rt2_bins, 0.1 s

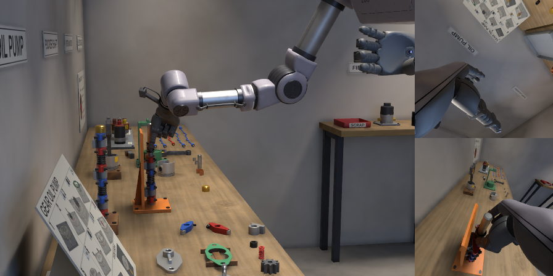R 509 -514 198, 32 -10 -94, -35 -94 -2, 9, tips 15 30 124, 22 63 125, 5 45 63, -12 43 56, -28 40 50. L 294 366 472, 49 86 12, -87 49 6, 96, tips 15 12 123, 26 -105 124, 5 -106 125, -16 -106 122, -40 -102 103. Base. Camera 912 1210 504, -31 -94 -16, -95 32 0

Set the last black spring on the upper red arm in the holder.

0 128 128 126 128 128 128 255 127 124 129 128 132 129 128 128 128 128 128 128 128 128 128 128 128 128 128 128 128 0 128 128 128 128 128 128 128 128 128 128 128 128 128 128 128 128 128 128
